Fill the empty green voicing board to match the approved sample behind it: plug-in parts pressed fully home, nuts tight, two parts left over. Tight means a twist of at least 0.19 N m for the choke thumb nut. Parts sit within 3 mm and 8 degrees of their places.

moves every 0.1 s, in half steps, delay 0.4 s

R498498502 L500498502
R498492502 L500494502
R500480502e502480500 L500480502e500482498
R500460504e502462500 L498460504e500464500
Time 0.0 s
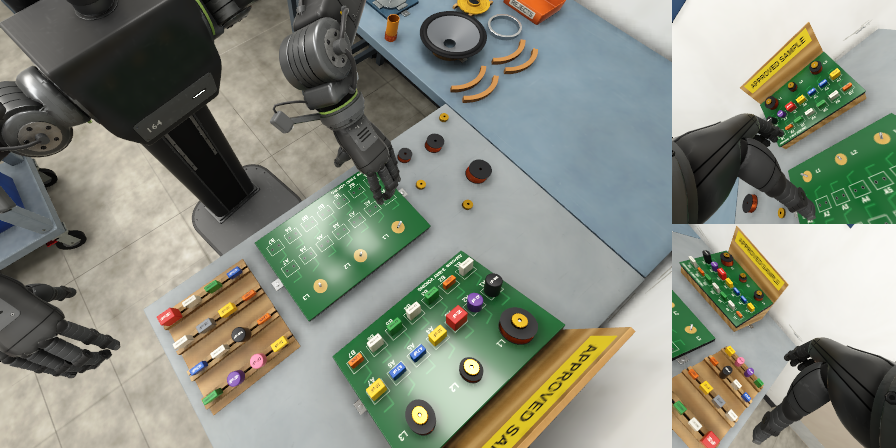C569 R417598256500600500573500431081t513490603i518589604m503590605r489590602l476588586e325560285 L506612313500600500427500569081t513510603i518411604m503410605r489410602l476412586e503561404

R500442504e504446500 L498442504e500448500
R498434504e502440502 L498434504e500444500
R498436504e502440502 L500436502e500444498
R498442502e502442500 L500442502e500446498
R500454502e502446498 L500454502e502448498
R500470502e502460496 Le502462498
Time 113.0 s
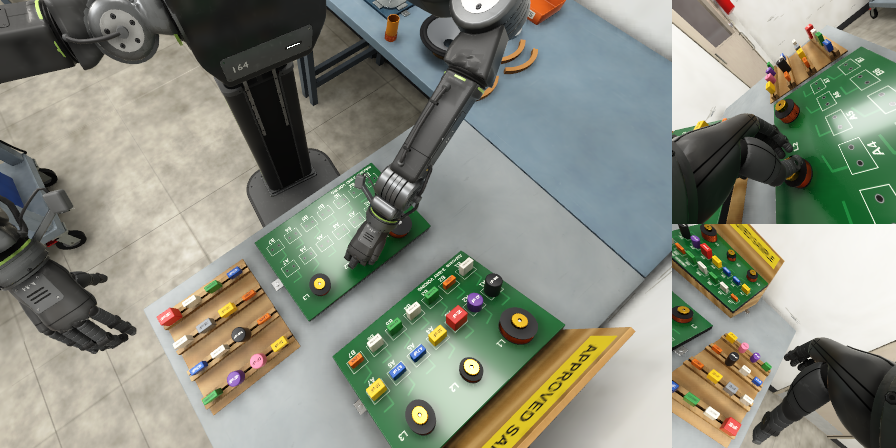C569 R412613262500600500560500420081t513490603i518589604m503590605r489590602l476588586e345570333 L507665296499600499557501582014t524468602i520442605m505441605r491466554l482467549e552574364

hold
Lt502496500
hold
hold
hold
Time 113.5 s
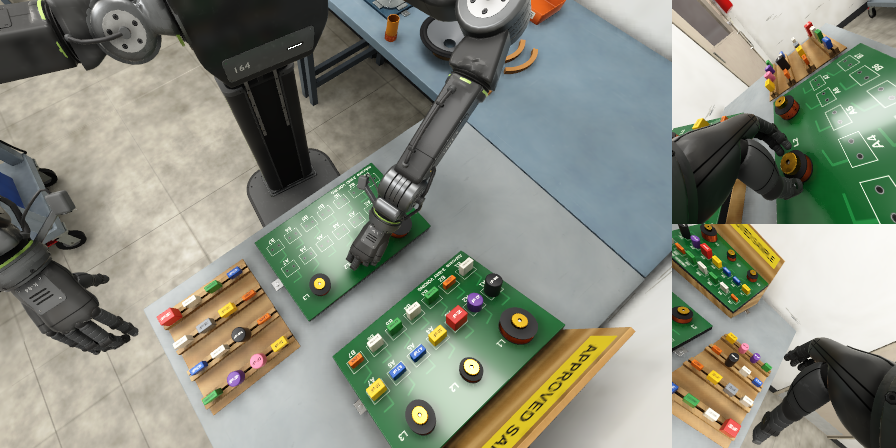C569 R413613262500600500560500420081t513490603i518589604m503590605r489590602l476588586e345570333 L509666296500600500559500581036t511487604i520438605m505439605r491466555l482467550e555577365

hold
hold
hold
hold
hold
L502500504t500497500i500503500m500503500
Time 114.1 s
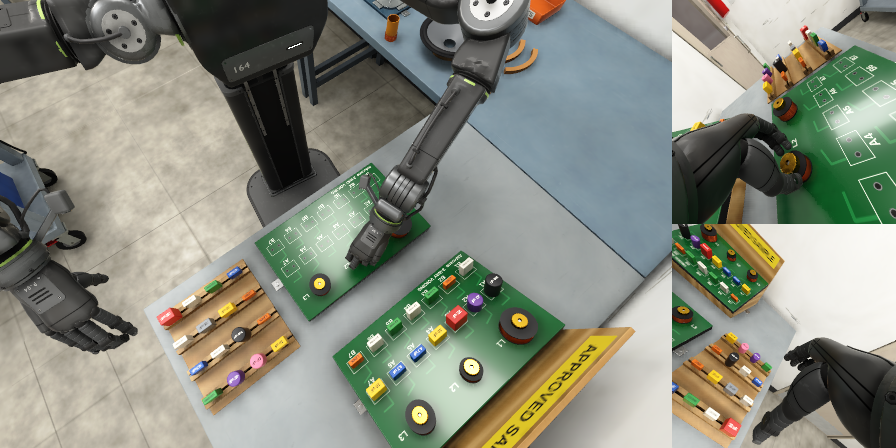C569 R413613262500600500560500420081t513490603i518589604m503590605r489590602l476588586e345570333 L509666297500600500561500579032t512483604i520438605m505439605r491466555l482467550e556579366

L504500504t500492500i500509500m500509500
L504500504500500498500t500496500i500502500m500502500e506512506
Lt501485496i499507498m500506498r500500498l500500499
L500500504500502500500t500498499i500502499m500502499r500501500l500501500
L500498502500502500500t501486496i499510498m500509497r500500499l500500499
L500498502t503475491i498515496m500514495r500500498l500500498
L500498502500504500500t504468486i498518494m500517493l501500498
L500498504500518500500r500500498l501500498
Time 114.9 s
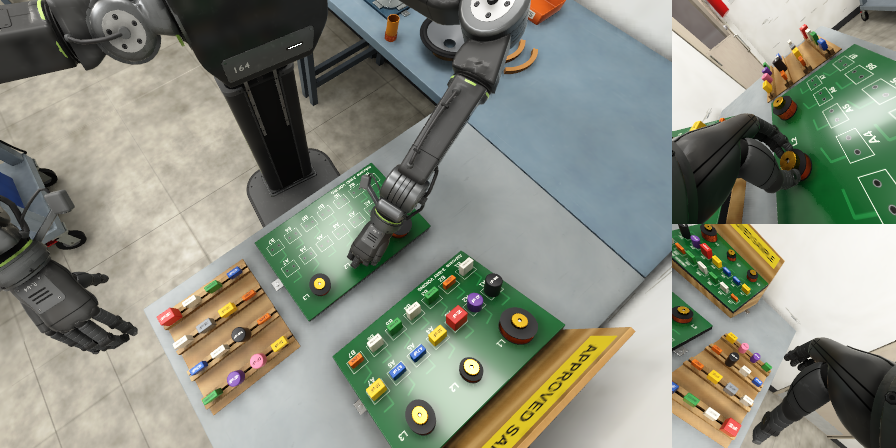C569 R413613262500600500560500420081t513490603i518589604m503590605r489590602l476588586e345570333 L509666297500600500561500579021t513477604i520443605m505443605r491466555l482467550e556580367

L500498504500534500500t504468485i498518494m499516493r500500498l501499498
L500498504500546500500i497517494r500500498l500500498
L500498506500552502500r500500498l500500498
L500498506500554502500
L500498506500554502500t499469485i497518493r500500498l500499498
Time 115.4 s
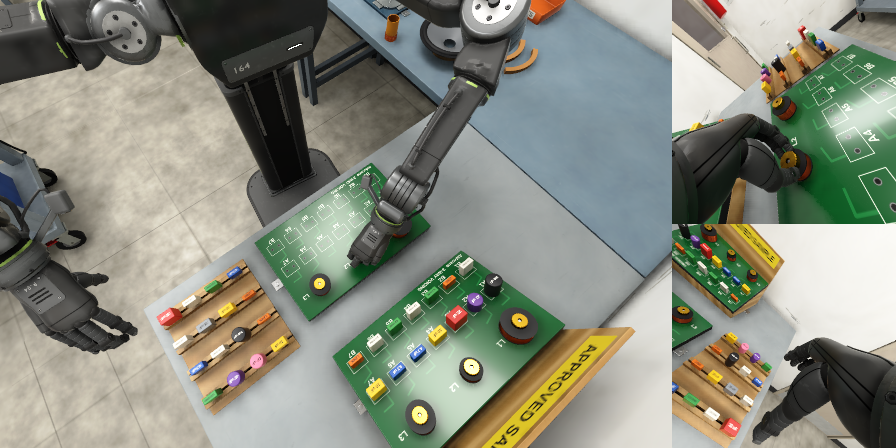C569 R413613262500600500560500420081t513490603i518589604m503590605r489590602l476588586e345570333 L509666297500600500562500578018t513476604i520446605m506445605r491466553l482467548e557582367

L498498506498554502500
L498498506498552500500e477528483
L500498504498538500500t495473488i497516494m501514494r500499498l500499499
L500498504500522500500t494471487m501515493l500499499
Lt494470485i497517493
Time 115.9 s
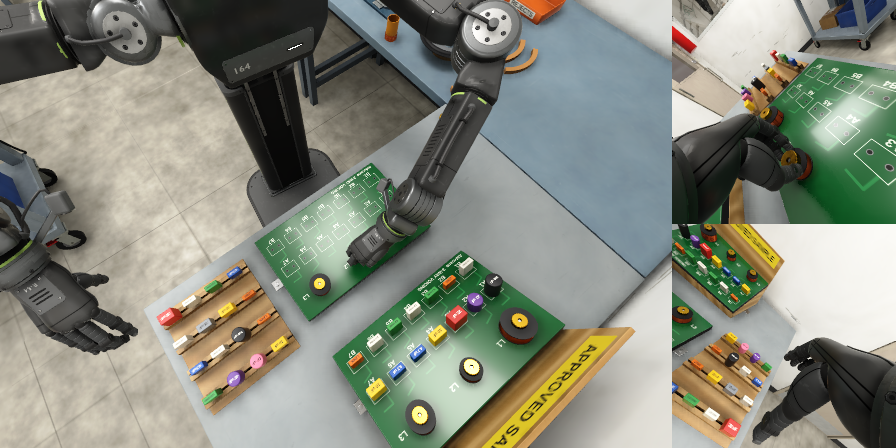C569 R413613262500600500560500420081t513490603i518589604m503590605r489590602l476588586e345570333 L509666296500600500583499556016t518475604i520445606m504446605r492466550l482467545e559594370

Lt493470485r500499499
Lt492470485
hold
Lt497477491i498513496m501512495
L502498504500498500500t497492498i499504499m500504499
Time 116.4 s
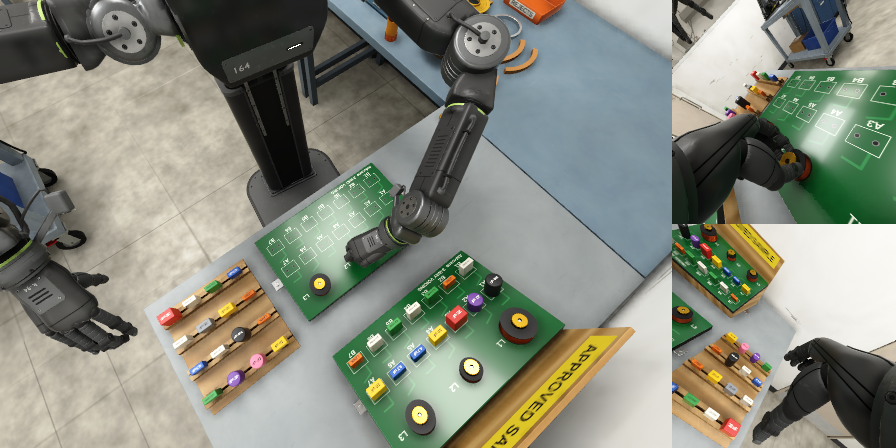C569 R413613262500600500560500420081t513490603i518589604m503590605r489590602l476588586e345570333 L509666297500600500595500532015t519474604i520446605m504446605r492465548l482465543e556598368

L502498502500494500500t500501500i500499500m500499500
L502498502500488500500i500499500
L502498502500482500500t500502500i500498500m500498500
Lt499502500i500498500m500498500
Lt498506500i500495500m500494500r500501501l500500501
L500498504500496498500t496510500i499491499m501491499l500500502
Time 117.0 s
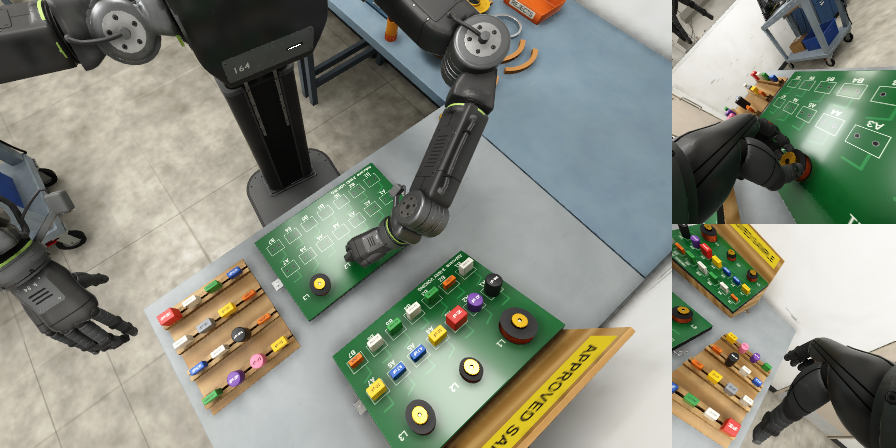C569 R413613262500600500560500420081t513490603i518589604m503590605r489590602l476588586e345570333 L509666297500600500594500533017t520475604i521445605m504445605r492465547l482465543e556598368

Lt495508501i499493500m501493500r500501505l500501503
L500496504t495505500l501502505
L500492502500498500500m501499500
L502478504500490502500l500500502
L506462510500480500500t499501500r500500502l500500502
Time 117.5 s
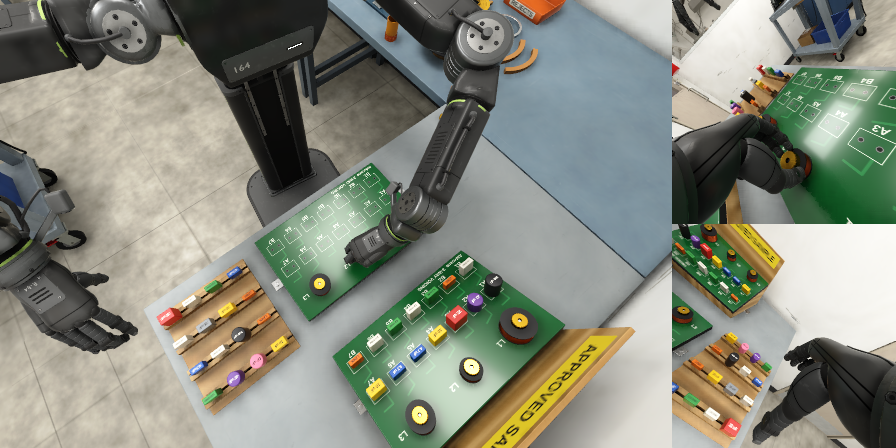C569 R413613262500600500560500420081t513490603i518589604m503590605r489590602l476588586e345570333 L509666297500600500592500540029t518481604i521440605m504439605r492465548l482465544e557597369

L522456535500470500500e540446536
L539458564500466500500
L556472596500464500500r500500502
L569484617500466500500
L576492629500466502500e565454621
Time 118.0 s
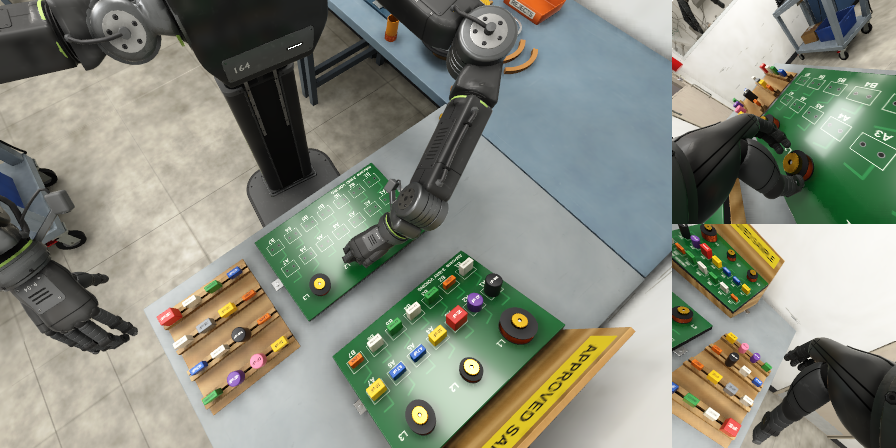C569 R413613262500600500560500420081t513490603i518589604m503590605r489590602l476588586e345570333 L509664297500600500590500543038t513486604i520435606m505435605r492466552l482467548e558595370

L578496635500466502500
L578498635502466502500e550476644
L576500637502466502500e541500658
L576500635502466500500e529520671
L578500637502464500500e516528683
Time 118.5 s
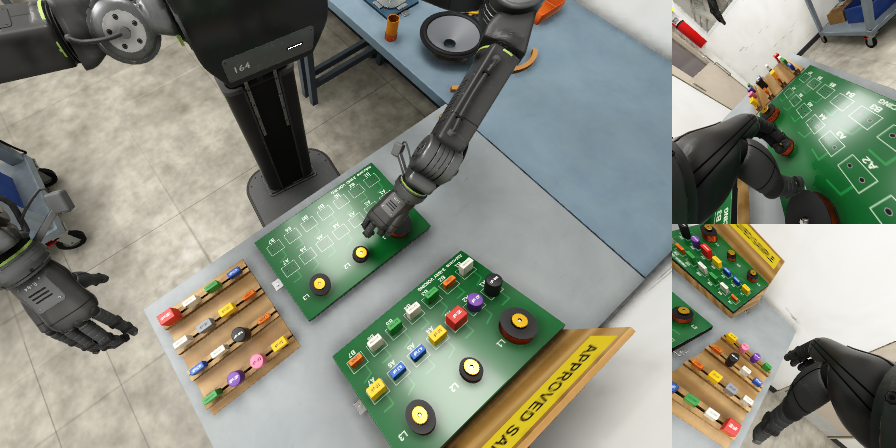C569 R413613262500600500560500420081t513490603i518589604m503590605r489590602l476588586e345570333 L520658314501600499577500564039t513487604i520435606m505435605r492466555l482467550e571583387

L580500637502464500500
L580500637502464500500
L580502637502466500500
L580502637502466500500
L580502637502466500500
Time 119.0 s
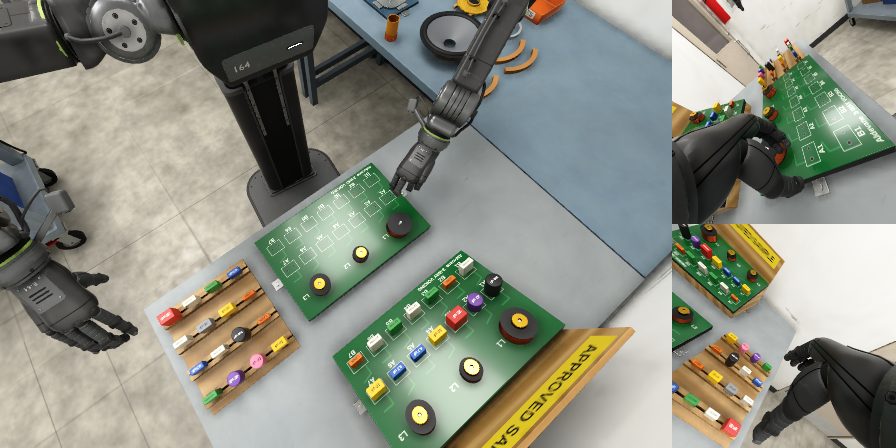C569 R413613262500600500560500420081t513490603i518589604m503590605r489590602l476588586e345570333 L536658339500600499559501580039t513487604i520435606m505435605r492466555l482467550e579582418

L580500637502466498500
L580500637502466498500e396522647
L580502637502464500500e391520627
L580510635502464500500e393516609
L576520629502464500500e404510584
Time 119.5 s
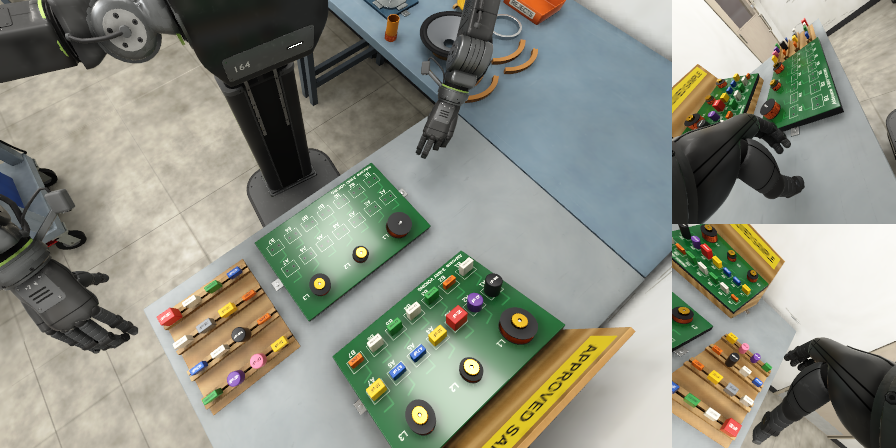C569 R413613262500600500560500420081t513490603i518589604m503590605r489590602l476588586e345570333 L552658366499600499538501592039t513487604i520435606m505435605r492466555l482467550e571587455

L560542601502466500500e432506555
L541560570502466500500e461504530
L524566541504466500500e488502509
L511558520502466498500
L504536508502476498500
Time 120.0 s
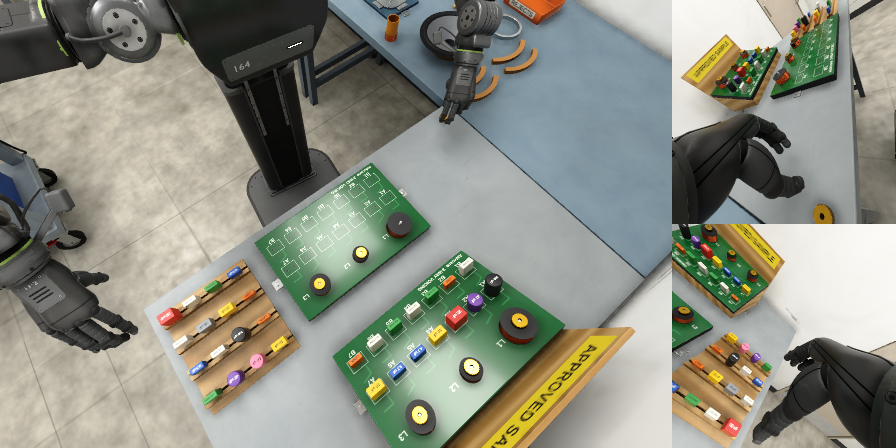C569 R413613263500600500560500420081t513490603i518589604m503590605r489590602l476588586e345570333 L567659391500600499515501599039t513487604i520435606m505435605r492466555l482467550e551591480

L500518504
L498506504500494500500
hold
L500500502
hold
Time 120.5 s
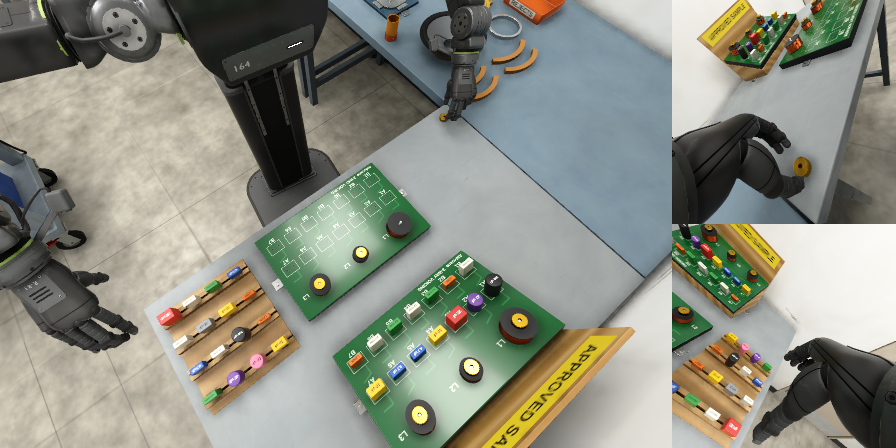C569 R413613262500600500560500420081t513490603i518589604m503590605r489590602l476588586e345570333 L573670400500600500493500600039t513487604i520435606m505435605r492466555l482467550e547592483

L500502500
L498514500e514492491
L498528502t500497500i500503500m500502500e525484483
L498532502t500495500i500505500m500504500e529484479
L498526502i500505500m500504500e523486483
L498516500t500496500i500506500m500504500e515494487
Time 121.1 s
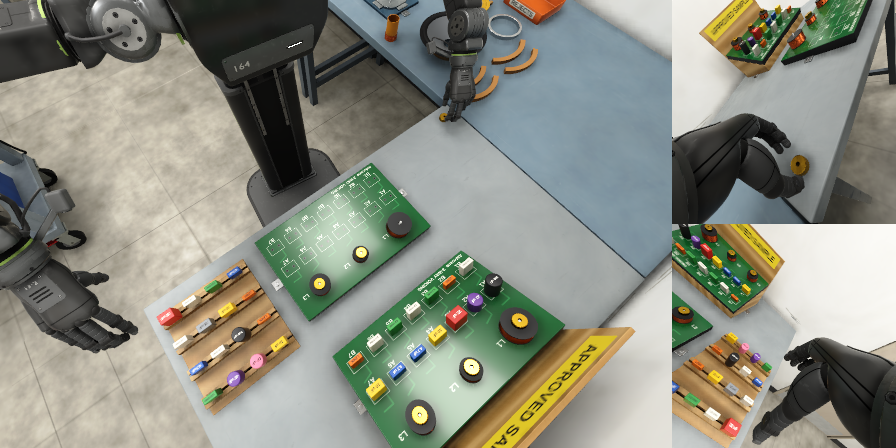C569 R413613262500600500560500420081t513490603i518589604m503590605r489590602l476588586e345570333 L573671400500600500490500600039t513487604i520435606m505435605r492466555l482467550e547592483

Lt500496500i500506500m500504500e508496494
Li500506500m500504500
Lt499496500i500506500m500504500
Lt499496500m500504500
Lt500501500i500501499m500504500
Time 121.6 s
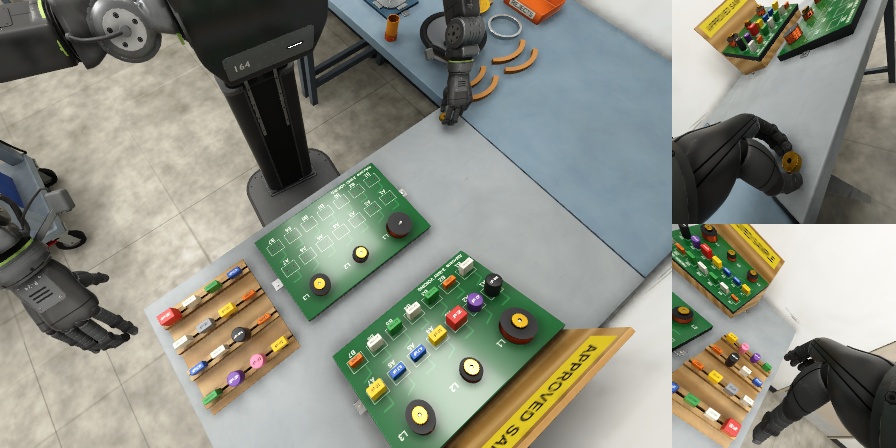C569 R413613262500600500560500420081t513490603i518589604m503590605r489590602l476588586e345570333 L572675400500600500490500600029t513482604i520441606m505439605r492466555l482467550e552589480

Li500500499m500504500
L500498502t501496499i500504499m500501500
L500486502500492500500t501489498i499507499m500501499r500500499l500500499e494496504
L500472502500484500500t501486497i499508499m500502499r500500497l500500498e483494515
L498448500500478500500m500504498l501500498e467498525
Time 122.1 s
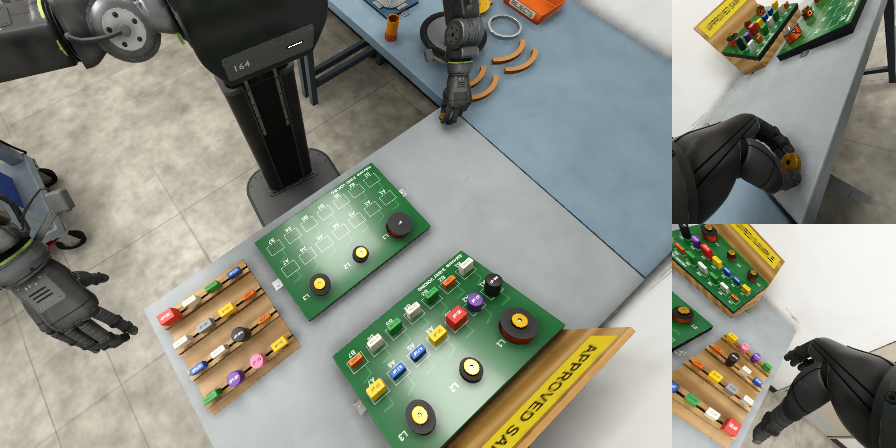C569 R413613262500600500560500420081t513490603i518589604m503590605r489590602l476588586e345570333 L572676400500600500490500600022t512480605i520446606m505445605r492466555l482467550e552589480

L496428494500476500500l501500498e457504532
L485414473500474498500i498508497m500505498r500500498l501499498e465514524
L474414445500474500500t501488497r500500498l500500498e488526507
L460436414500474500500t502486497i498509497m500506498r500500498l500500498
L451462390500474500500t502484496r500500498l500500498e577524433
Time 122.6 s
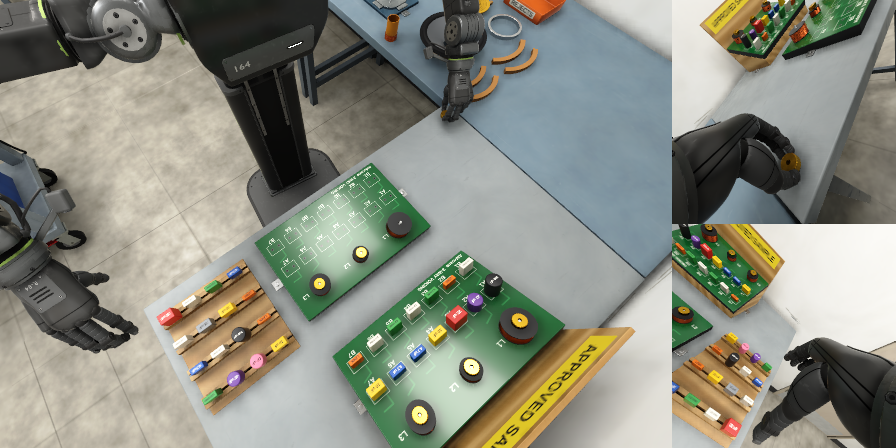C569 R413613262500600500560500420081t513490603i518589604m503590605r489590602l476588586e345570333 L572672400500600500484500599020t512478604i520447606m505445605r492466553l482467548e550588482

L447482376500474498500i499509497r500500498e616498395
L444490370498472498500m499506498r500500498l500500498e636470356
L440494368496472498500r500499498l500499498
L438496367496472498500
Re500498500 L434496367496474500500e593478284
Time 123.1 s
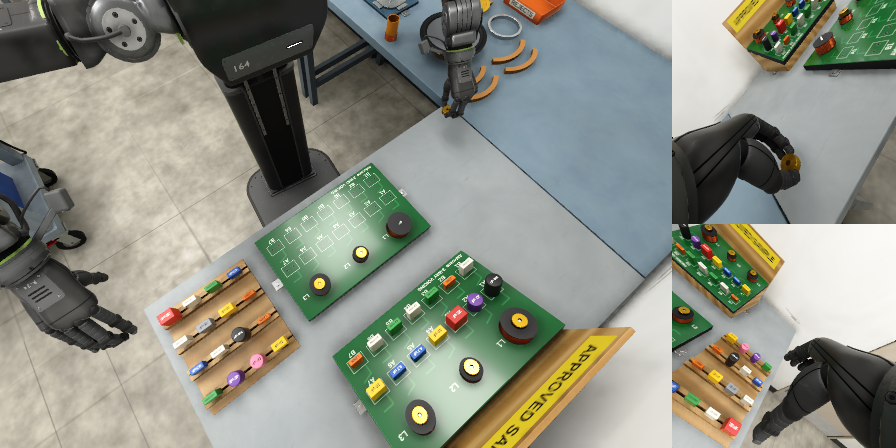C569 R413613263500600500560500420081t513490603i518589604m503590605r489590602l476588586e345570333 L568659391500600501469499595019t512478604i520447606m506446605r492466551l482467546e550593481

L434496367496474500500
L432498367496474502500r499499499
L432498367498474500500e513500285
L434498367498474500500e489498292
L434496369498474500500e469486301
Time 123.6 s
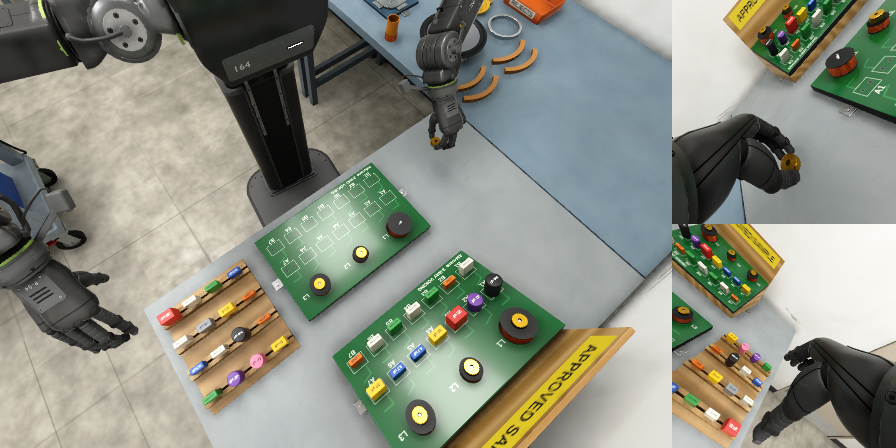C569 R413613262500600500560500420081t513490603i518589604m503590605r489590602l476588586e345570333 L556658363501600501451499587019t512478604i520448606m505446605r492465548l482465543e575587447

L437498375498476500500e452472314
Re500504498 L441498382498476500500e435456329
L450500398498476500500e430458353
Re500510498 L460502416498474498500e431462379
L472506443498474498500e440468408
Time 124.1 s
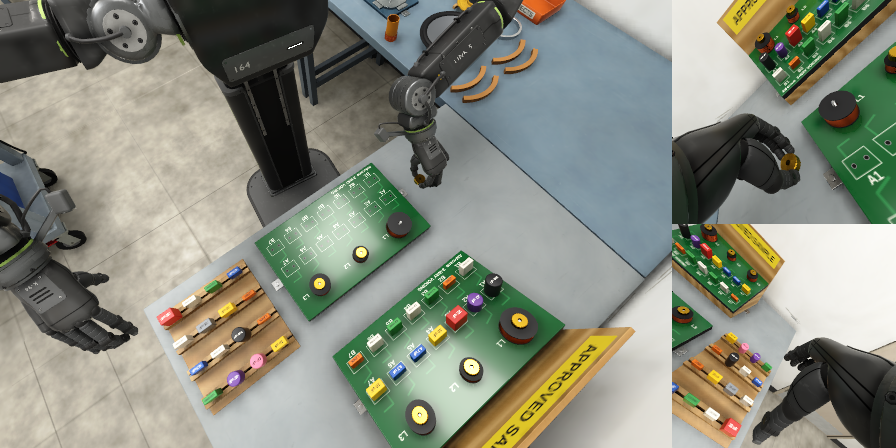C569 R413613262500600500560500420081t513490603i518589604m503590605r489590602l476588586e345570333 L543658336500600501436499577019t512478604i520448606m505446605r491464547l482465543e578586405

L485508467498476500500e451476434
L493510486498482500500e468484461
Le483494481
hold
L500498502
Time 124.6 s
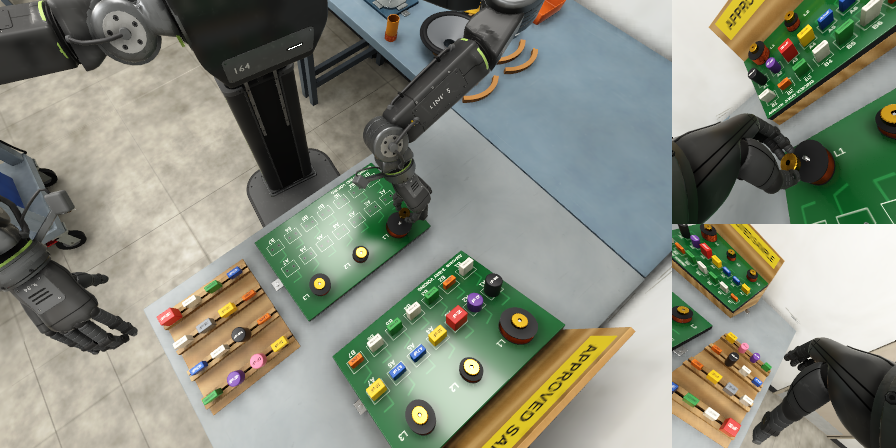C569 R413613262500600500560500420081t513490603i518589604m503590605r489590602l476588586e345570333 L533659316500600500424500564019t512478604i520448606m505446605r491464547l482465543e565579377

hold
hold
hold
L500502500e494494492
Lt503485496i498510497e492492490
L500504500e487484489
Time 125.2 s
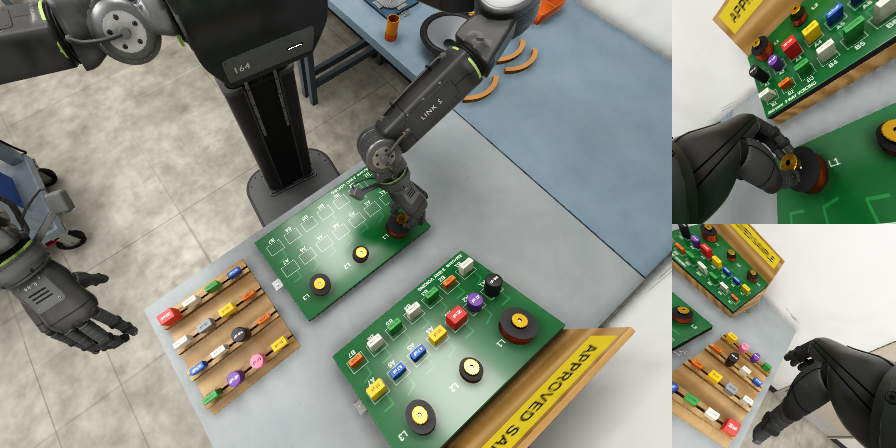C569 R413613262500600500560500420081t513490603i518589604m503590605r489590602l476588586e345570333 L533660314500600500419500558019t512478604i520448606m505446605r491464547l482465543e561577372

L502506502e490490490
L502508502
L502510502
L500510504
hold
hold
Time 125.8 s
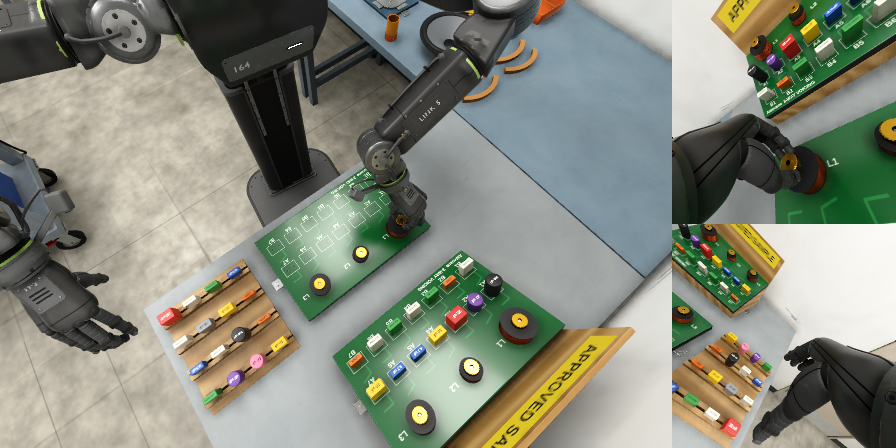C569 R413613262500600500560500420081t513490603i518589604m503590605r489590602l476588586e345570333 L532661314500600500419500558019t512478604i520448606m505446605r491464547l482465543e560575371

L500500506502506500500
L498500506502518500500
L498500506502556500500e530502535
L498502506500596502500e557524574
L498502508500628502500e575538605
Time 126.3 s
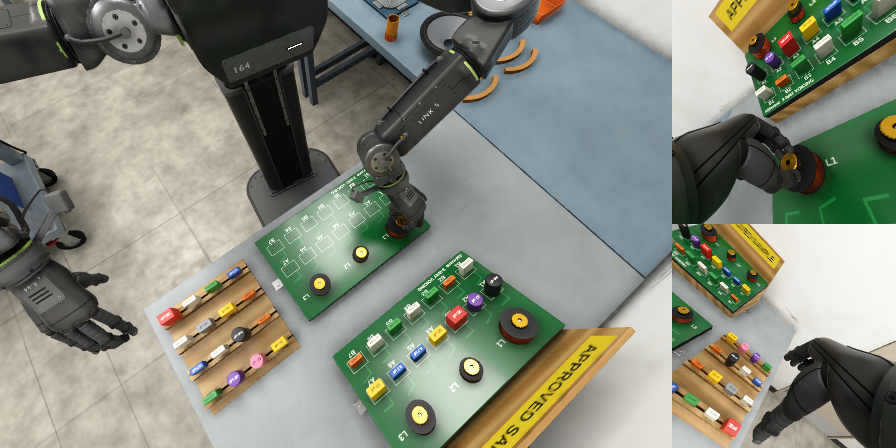C569 R413613262500600500560500420081t513490603i518589604m503590605r489590602l476588586e345570333 L533662314500600500419500558019t512478604i520447606m505446605r491464547l482465543e559576370

L500500508500644502500e569538609
L502502508500650500500e550524590
L500502506498644502500t500490497i498509497m500505498e524488549
L502500504494608502500t500497499i499504499m500502499
L504496502492566502500t500502500i499500500m500501500e500480504
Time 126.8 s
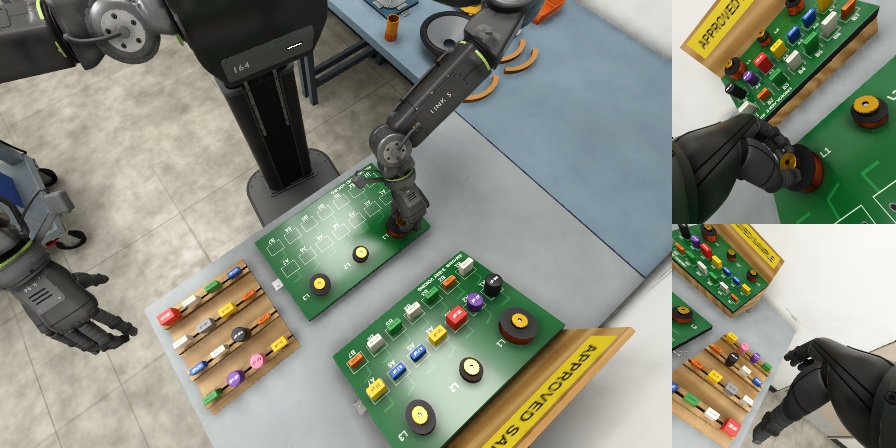C569 R413613262500600500560500420081t513490603i518589604m503590605r489590602l476588586e345570333 L532663314500600501449499586018t513477604i520447606m505446605r491464547l482465543e566577379

L504496502494522502500t500502500i500499500m501500500
L502498504498490500500t500502500i500498500m500499500
L502502504500444500500t500503500i500498499m500498499
L502502502500402500500t500506500i500493499m500495499r500501501l500500501
L504498500498370500500t499506500i500490499m500492500r500502503l501502502e491578484
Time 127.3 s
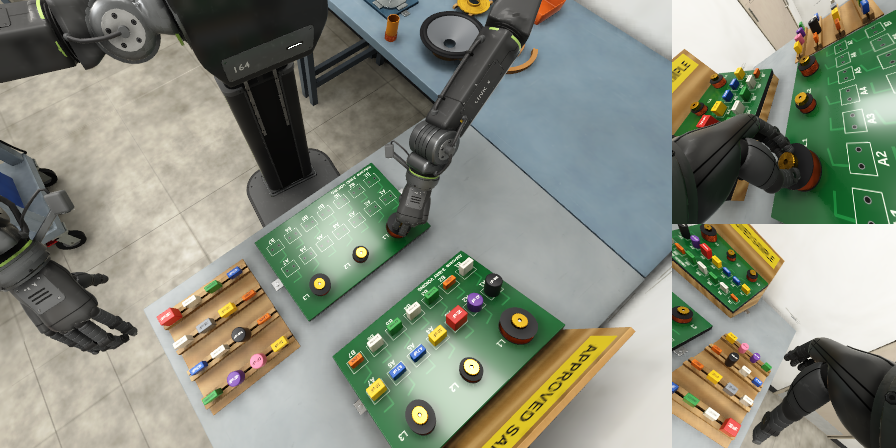C569 R413613262500600500560500420081t513490603i518589604m503590605r489590602l476588586e345570333 L532663315501600502530498595020t514477604i520446606m504444605r491464547l482465543e572577389

L504496500496354498500i499491499m501492500r500501505l500501504e474554449
L500494500494350498500i500497500m501497500l500501503e454520414
L498496500496356496500m501501500r500500502e437486391
L498494500496394494500r500500502l500500501e446474410
L500494502498438494500i500501500l500500501
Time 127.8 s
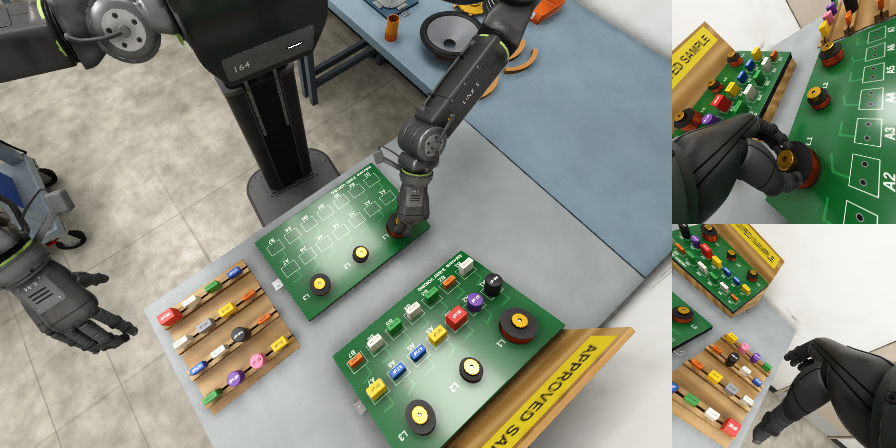C569 R413613262500600500560500420081t513490603i518589604m503590605r489590602l476588586e345570333 L532663315500600503493497600032t514483604i520439605m505438605r491465548l482466544e573587391

Lr500500502
Lr500500502l501500501
Ll501500501
Ll501500501
L502500500r500500501l500500501
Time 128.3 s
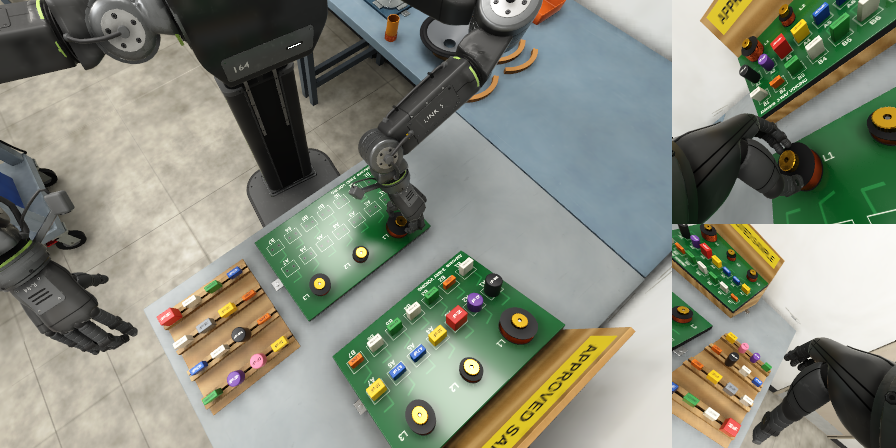C569 R413613262500600500560500420081t513490603i518589604m503590605r489590602l476588586e345570333 L532663314499600500421499561037t513485604i520436605m506436605r491466553l482467547e565587376

L512500493l500500501e496484492
L521498487l500500501e496474492
Re500502500 L526498493e496468496
L526498501e498470498
L526498505e502474504
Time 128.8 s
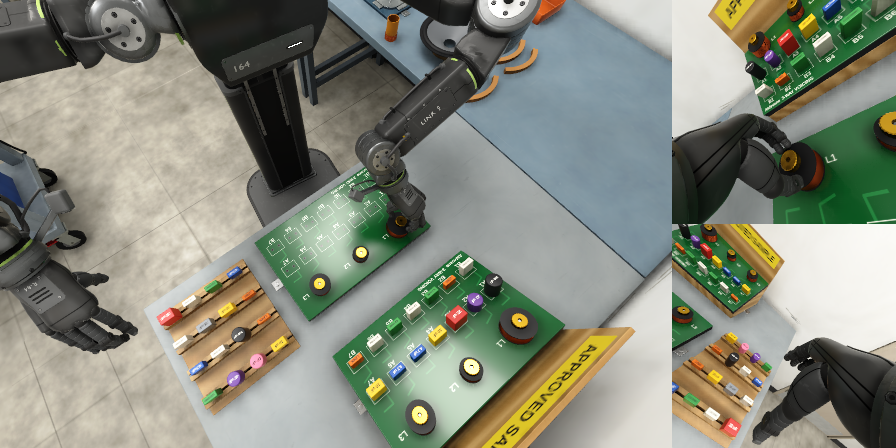C569 R413613262500600500560500420081t513490603i518589604m503590605r489590602l476588586e345569333 L532663315500600500419500558036t513485604i520436605m506436605r491466555l482467549e564586375

L530498505t499494500e502478504
Re500510496 L530498495t499493500e500486504
L527498487t500490500e498492498
L517500477t501488500
L507498472t504487500
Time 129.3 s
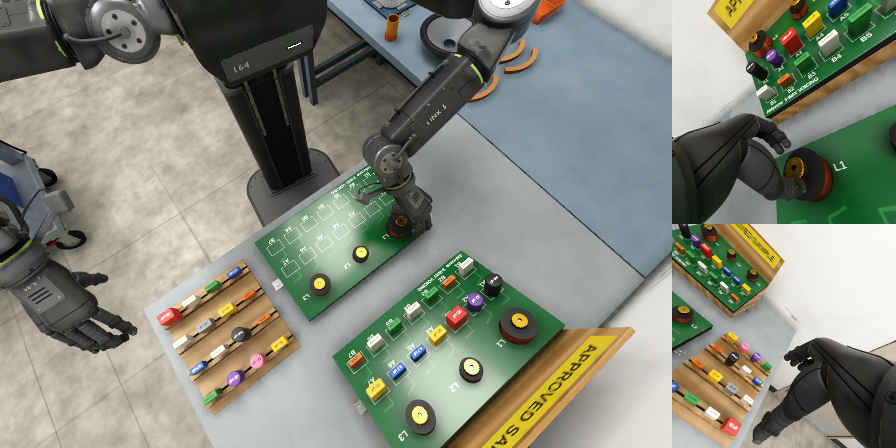C569 R413613262500600500560500420081t513490603i518589604m503590605r489590602l476588586e345569333 L536663313500600500419500558042t513490604i520436605m506436605r491466555l482467550e563581374

L491498472t507489499
L479498477t509492500
L470498489t509498500
L468500501t508503501
L473500515t506507501
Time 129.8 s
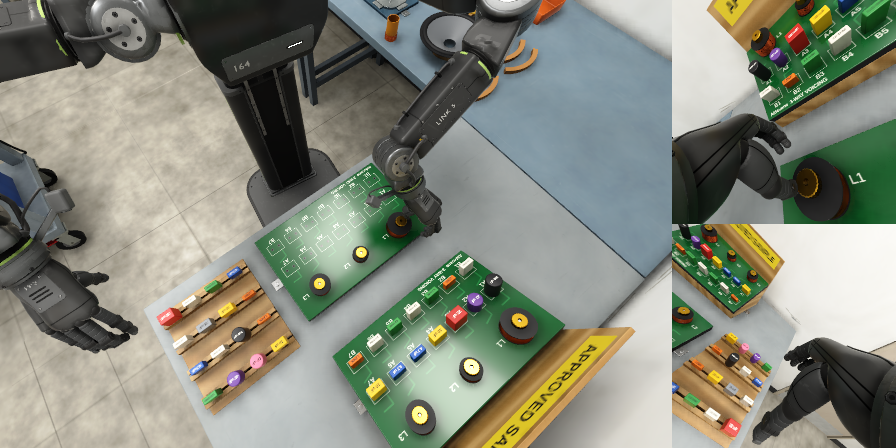C569 R413613262500600500560500420081t513490603i518589604m503590605r489590602l476588586e345570333 L541663311500600501419500558036t506485604i520436605m506436605r491466555l482467550e563579374

L481500523t503510501
L491500526t500513502
L499502528t496515502
L507502528t493514502
L515502525t492512501
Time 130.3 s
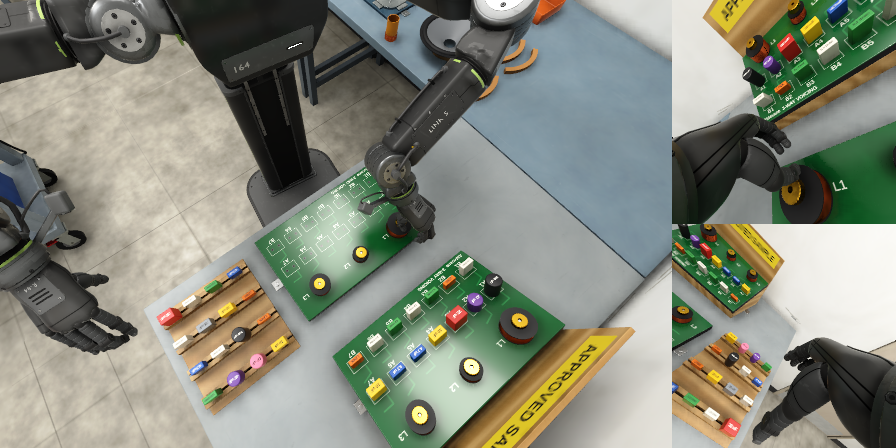C569 R413613262500600500560500420081t513490603i518589604m503590605r489590602l476588586e345569333 L536663308500600500419500558025t517473603i520436605m506436605r491466555l482467550e561580371

L525500519t491506500e513494517
Re502506496 L528500509t490500499e509494512
L526500497t492496499
L521498485t495494499
L513500479t499493500
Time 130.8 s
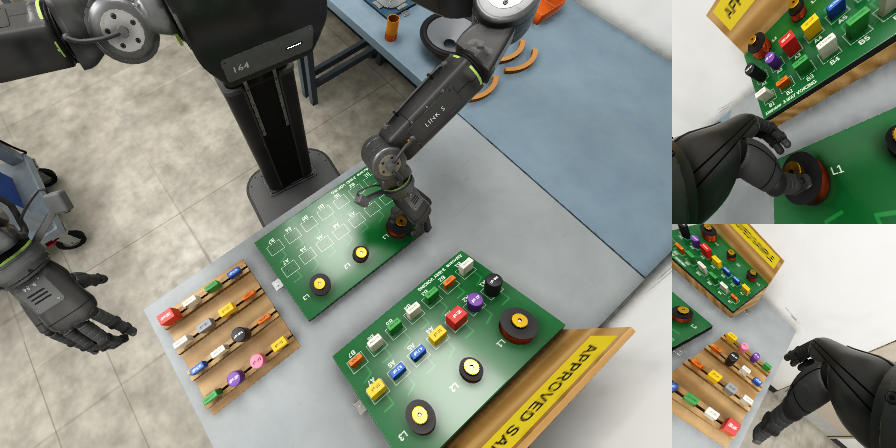C569 R413613262500600500560500420081t513490603i518589604m503590605r489590602l476588586e345569333 L535663313500600500419500558043t519491605i520436605m506436605r491466555l482467550e562580373

L505498474t502492500
L491498474t505491501
L481498477t508491501
L471500487t512493501
L468500497t515498501
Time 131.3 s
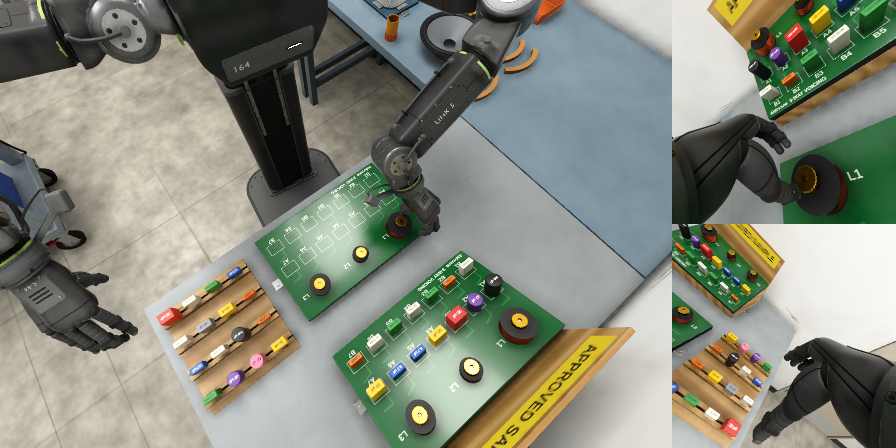C569 R413613262500600500560500420081t513490603i518589604m503590605r489590602l476588586e345570333 L540663312500600501419500558043t506492604i520436605m506436605r491466555l482467550e563579375

L468500511t516504502
L475500521t513510502
L485502529t508514503e502498502
L495502530t502517502e506496508
L507502528t498516502e511496514
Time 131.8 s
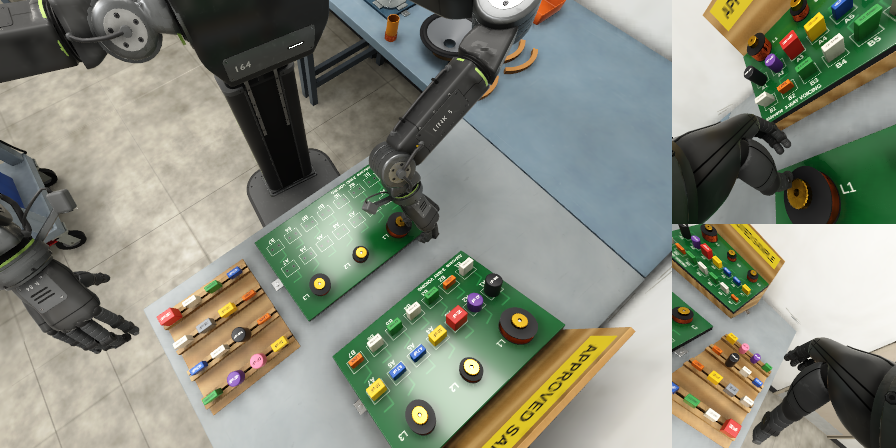C569 R414613262500600500560500420081t513490603i518589604m503590605r489590602l476588586e345570333 L539663308500600501419500559027t504475602i520436605m506436605r491466555l482467550e561580372

L515502523t494512501e511498514
L523500515t492506500e511496514
L524498507t491501500
L526500497t493497500
L524500489t493492500
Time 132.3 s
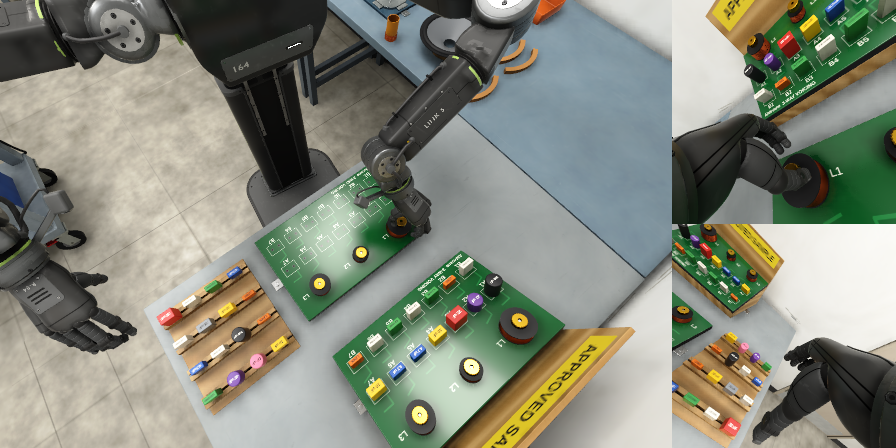C569 R413613262500600500560500420081t513490603i518589604m503590605r489590602l476588586e345569333 L535663311500600500419500558035t524484604i520436605m506436605r491466555l482467550e562580372

L517500479t496489500
L507498472t498486500
L493498472t503484500
L481498477t508485500
L471498487t512488500
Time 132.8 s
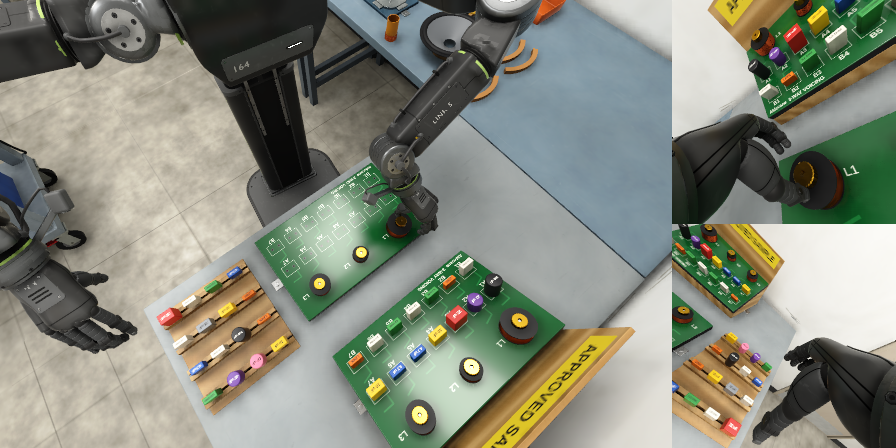C569 R413613262500600500560500420081t513490603i518589604m503590605r489590602l476588586e345570333 L539663313500600500419500558049t513497604i520436605m506436605r491466555l482467550e563579375

L466500497t514495500
L468500509t514502501
L475500521t510507502
L487500527t506512503
L497500530t501515503e504496506
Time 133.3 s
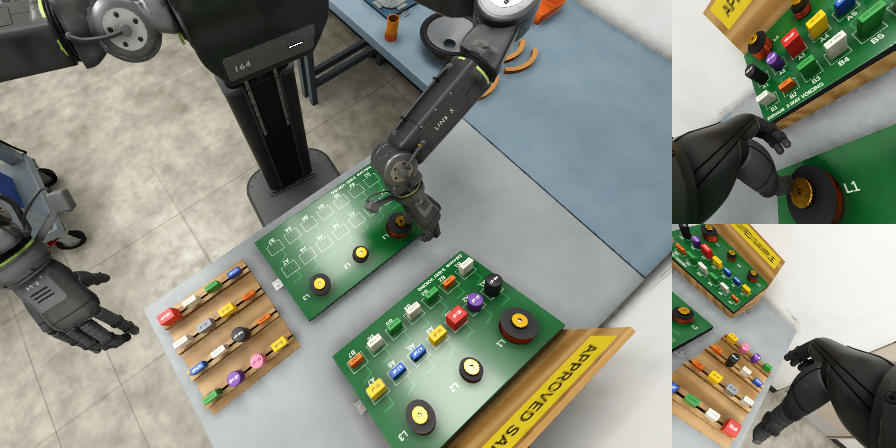C569 R413613262500600500560500420081t513490603i518589604m503590605r489590602l476588586e345570333 L540663309500600501419500559031t502480603i520436605m506436605r491466555l482467550e562580372

L507502528t497516503
L515502525t493516502
L523502519t489513501
L526500511t488506500
L528500499t488499500
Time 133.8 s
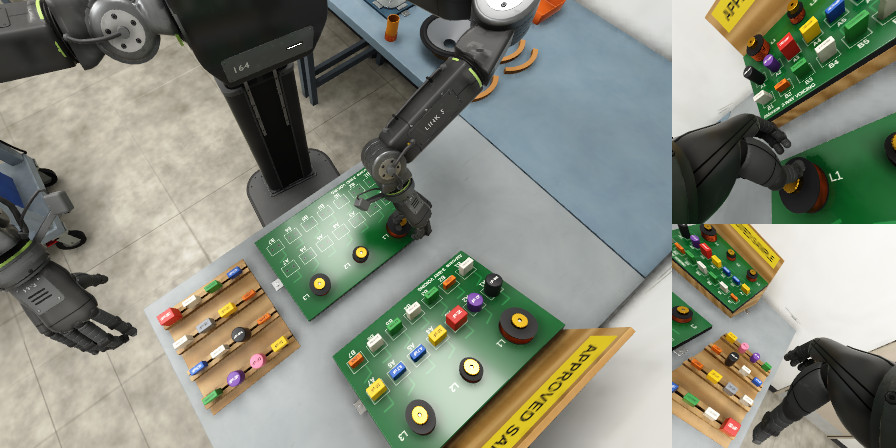C569 R413613262500600500560500420081t513490603i518589604m503590605r489590602l476588586e345569333 L535663311500600500419500558027t524475603i520436605m506436605r491466555l482467550e561580372

L523500487t492494500
L515500477t495492500
L503500472t499490500
L491498474t503489500
L481498479t508488500
